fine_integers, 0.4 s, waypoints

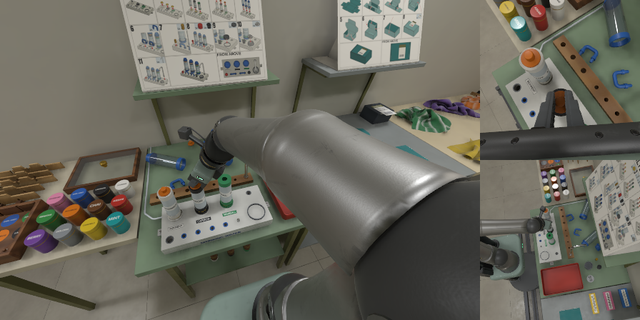R 386 161 188, 27 47 -84, 87 -50 0, 14. Base. Camera 12 127 604, 70 -20 -69, -28 -96 0
38558,16073,18812,-24003,-13920,-7056,1373,0,0,0

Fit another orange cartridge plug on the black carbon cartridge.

38570,16077,18815,-24006,-13921,-7056,2873,1,-8,1
